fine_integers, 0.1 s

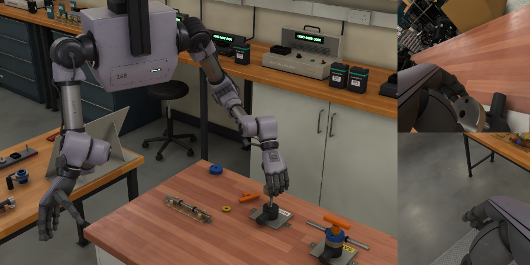R 490 -385 1208, 69 5 -73, -42 -78 -45, 96, tips 15 -12 123, 26 105 124, 5 106 125, -16 106 122, -40 102 103. L 370 357 1046, 6 7 -100, -94 35 -3, 51, tips 15 -14 124, 23 -80 125, 5 -81 125, -13 -73 122, -34 -74 110. Base. Camera 1637 -525 2024, -81 39 -44, 44 90 -2
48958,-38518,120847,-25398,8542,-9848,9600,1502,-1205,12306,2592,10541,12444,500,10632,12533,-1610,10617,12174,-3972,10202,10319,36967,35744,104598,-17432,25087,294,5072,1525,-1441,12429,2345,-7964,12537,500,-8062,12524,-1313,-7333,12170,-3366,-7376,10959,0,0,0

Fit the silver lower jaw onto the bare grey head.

48942,-38514,120830,-25396,8541,-9851,9600,1499,-1201,12307,2592,10539,12445,500,10631,12533,-1610,10615,12175,-3972,10200,10320,37026,35695,104625,-17450,25117,310,3578,1721,-3579,12037,2249,-6660,12349,500,-7230,12339,-1339,-7322,12171,-3328,-7368,10958,-19,14,0
